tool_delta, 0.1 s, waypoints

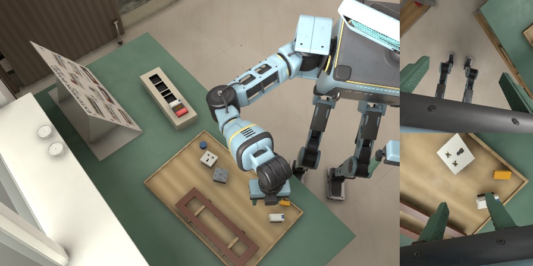R 155 1106 429, 0 100 1, 100 0 5, 58. L 487 944 441, 0 100 0, -97 0 23, 110. Base. Camera 1204, -4 85 52, 100 4 0

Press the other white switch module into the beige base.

R465532517500499498500 L500500500 B500500500
